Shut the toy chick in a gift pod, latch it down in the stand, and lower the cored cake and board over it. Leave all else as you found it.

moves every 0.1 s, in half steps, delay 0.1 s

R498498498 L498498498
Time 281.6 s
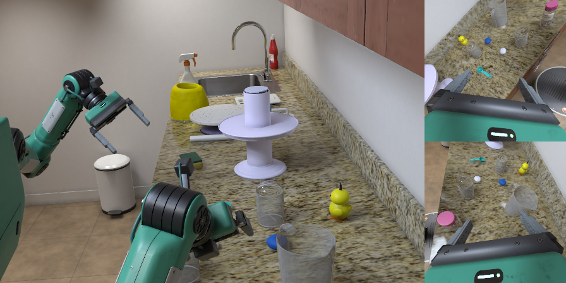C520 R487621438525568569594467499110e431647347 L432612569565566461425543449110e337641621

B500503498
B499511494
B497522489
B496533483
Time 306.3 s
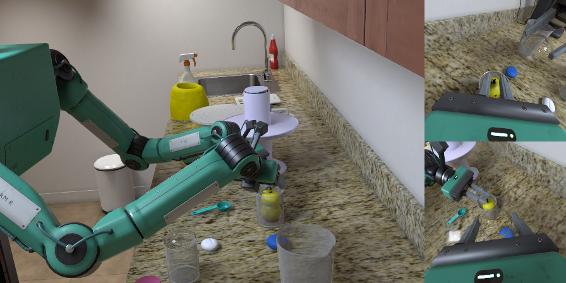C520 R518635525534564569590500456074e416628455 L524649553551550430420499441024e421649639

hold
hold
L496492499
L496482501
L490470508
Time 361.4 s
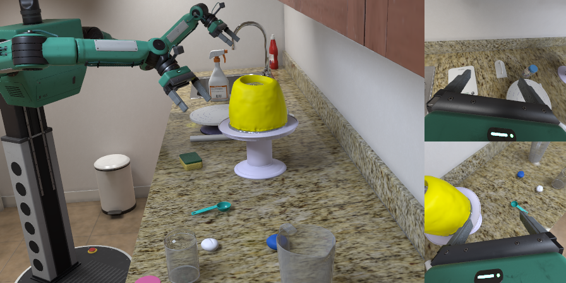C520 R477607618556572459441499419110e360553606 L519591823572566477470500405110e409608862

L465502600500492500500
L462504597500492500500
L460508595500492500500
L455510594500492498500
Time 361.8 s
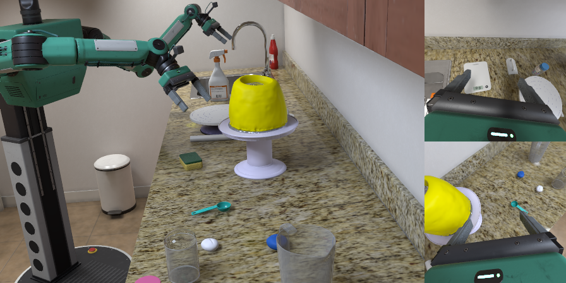C520 R477607618556572459441499419110e360553606 L511591846573565480475499403110e402616862

L451512593500492498500
L448512589500492500500
L445514586500494500500
L441518583500494500500
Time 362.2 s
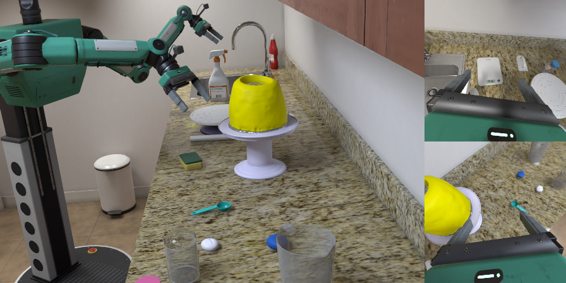C520 R477607618556572459441499419110e360553606 L500594868575564484480499402110e393624861

L437518578500494500500e474526494
L443516564
L454514549500498500500
L467510534
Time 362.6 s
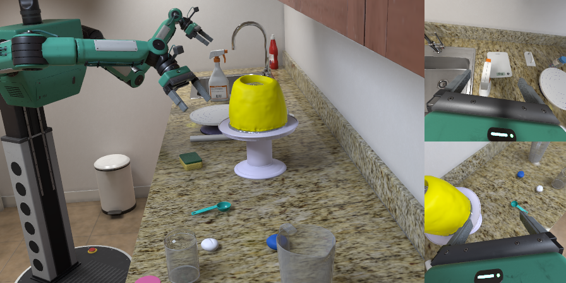C520 R477607618556572459441499419110e360553606 L488598883576564486483499401110e387628860

L480506519
L490500508
hold
hold
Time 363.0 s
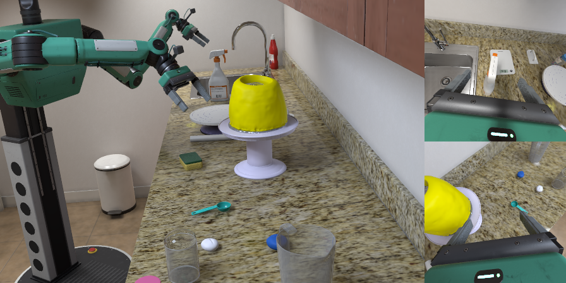C520 R477607618556572459441499419110e360553606 L486599886576564486483499401110e386629860

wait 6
L496496499
hold
hold
hold
L502502498500500500460
L509508496500498500460
L520518496500498500460
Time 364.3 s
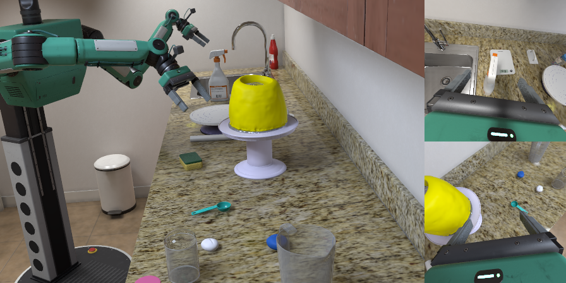C520 R477607618556572459441499419110e360553606 L486600886576564487483499401093e386629860

L530528495500500500468
L536536496500500498500
L538538496500498498500
L536536496
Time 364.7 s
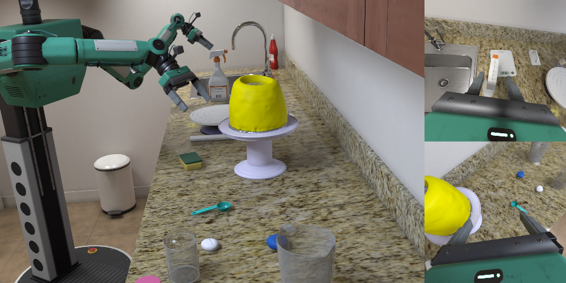C520 R477607618556572459441499419110e360553606 L493606885576564487484499401050e387630859

L532532497
L522522497
L512510497
L504502499
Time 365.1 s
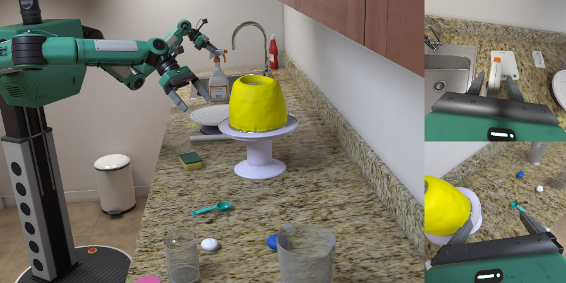C520 R477607618556572459441499419110e360553606 L501613884576564487485499401050e389630858

hold
hold
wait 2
L496498499500500500494
hold
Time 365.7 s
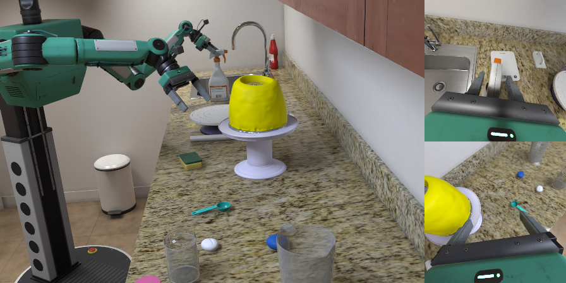C520 R477607618556572459441499419110e360553606 L501614884576564487485499401050e389630858

L496496499500500500494
hold
L498496498500500500494
hold
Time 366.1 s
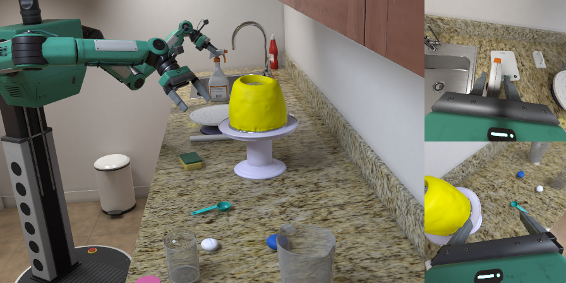C520 R477607618556572459441499419110e360553606 L501614884576564487485499401040e389630858

L498498498500500500494
hold
L496496499502500500494
hold
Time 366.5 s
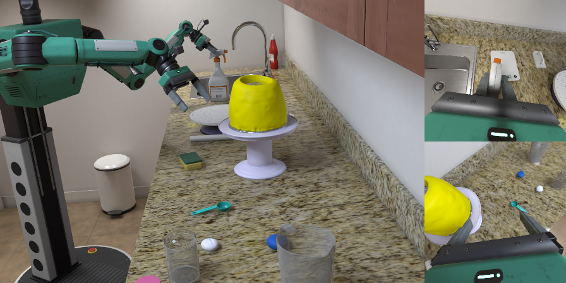C520 R477607618556572459441499419110e360553606 L501614884576564487485499401028e389630858

L496496499500500498494
hold
hold
hold
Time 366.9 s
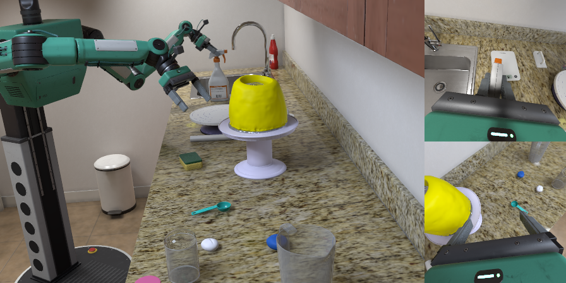C520 R477607618556572459441499419110e360553606 L501614884576564488485500401024e389630858

L489490496
L478484495
L459478491e490512494
L441474484
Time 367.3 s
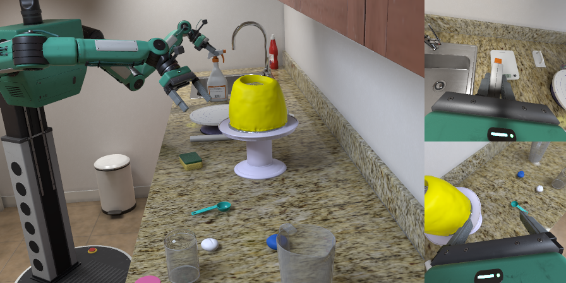C520 R477607618556572459441499419110e360553606 L497613884576564488485499401024e387632857

L428474481
L424478480
L422488483
L426494482
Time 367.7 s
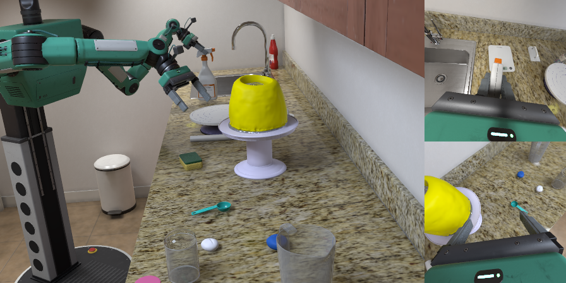C520 R477607618556572459441499419110e360553606 L484610880576564488485499401024e381636856

L426498482
L428500481e464530477
L435504484
L450506487
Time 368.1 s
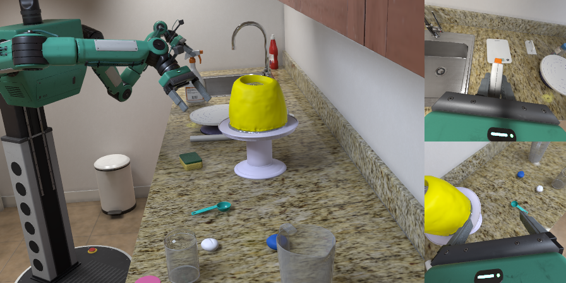C520 R477607618556572459441499419110e360553606 L468612877576564488485499401024e371642852

L465508491
L478506495500502500500
hold
L494494499
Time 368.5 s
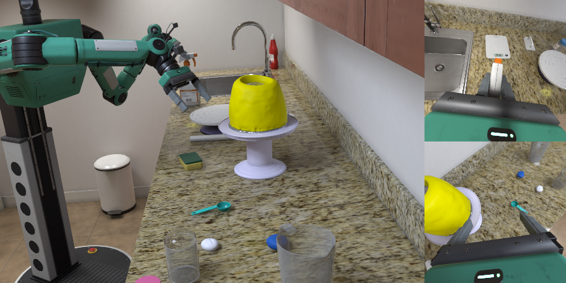C520 R477607618556572459441499419110e360553606 L463614875576564487484499401024e366646849

hold
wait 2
L496496499500500500540
L496496499500500500540
L496498499500500500540
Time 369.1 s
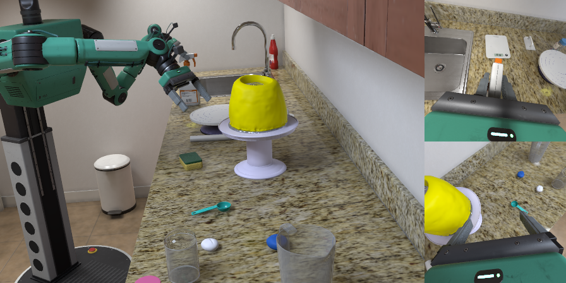C520 R477607618556572459441499419110e360553606 L462614875576564487484499401049e366646849

L498500498500500500540
L498500500500500500540
L498498500500500500522
L496498499
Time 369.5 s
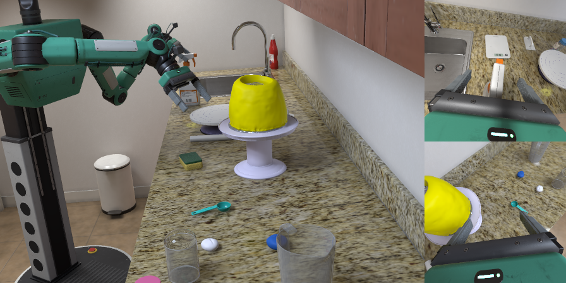C520 R477607618556572459441499419110e360553606 L462614875576564487484499401110e366646849

hold
hold
hold
L494494501
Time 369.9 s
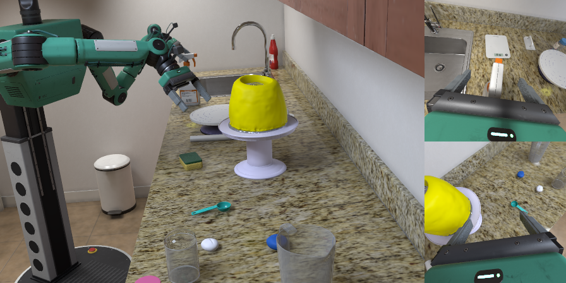C520 R477607618556572459441499419110e360553606 L462614875576564487484499401110e366646849

L490490500
L480482502
L466470505
L456458506e484484518
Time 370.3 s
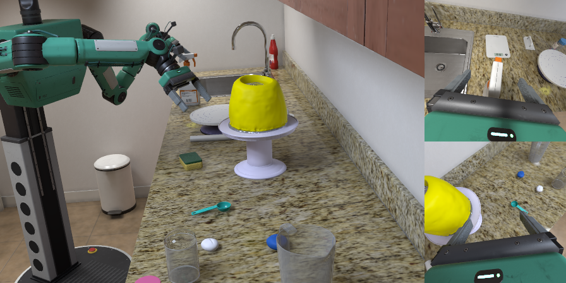C520 R477607618556572459441499419110e360553606 L460612876576564487484499401110e365646850

L448450507e460470533
L446444508e441456546
L446442508e435448549
L454444504e451454540
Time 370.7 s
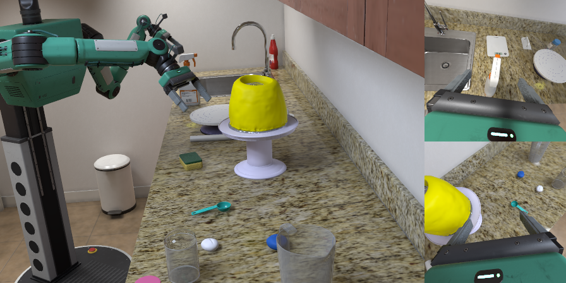C520 R477607618556572459441499419110e360553606 L449601878576564487484499401110e357639857

L460450505e468464530
L470462505e472470523
L480476502e475476516
L488486501e484484510
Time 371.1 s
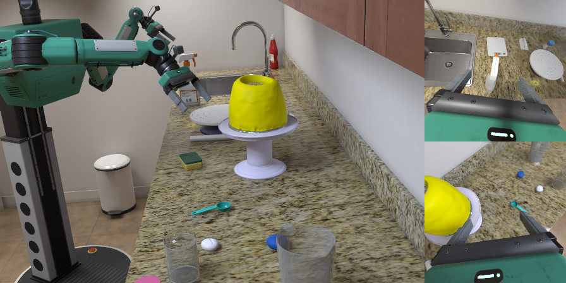C520 R477607618556572459441499419110e360553606 L442591879576564487484499401110e348630864

hold
L496496499
hold
hold
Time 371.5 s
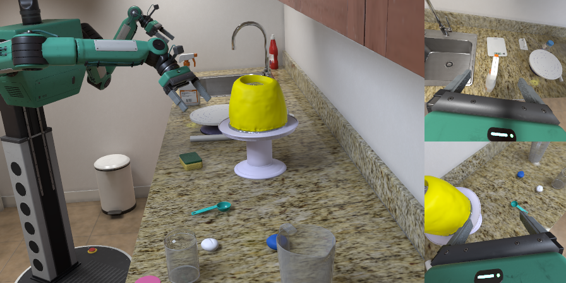C520 R477607618556572459441499419110e360553606 L441590879576564487484499401110e346628865

hold
hold
hold
hold
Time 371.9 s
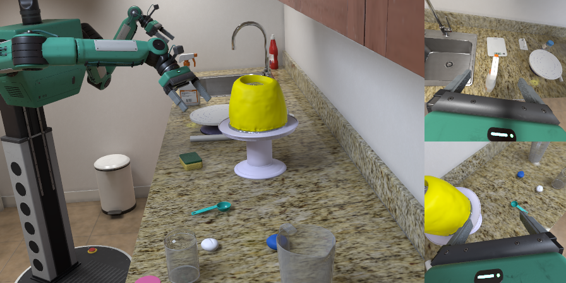C520 R477607618556572459441499419110e360553606 L441590879576564487484499401110e346628865

hold
hold
hold
hold
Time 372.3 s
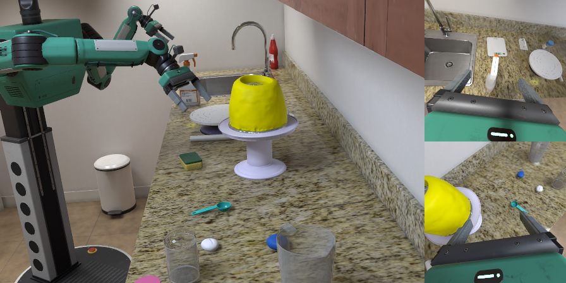C520 R477607618556572459441499419110e360553606 L441590879576564487484499401110e346628865

done
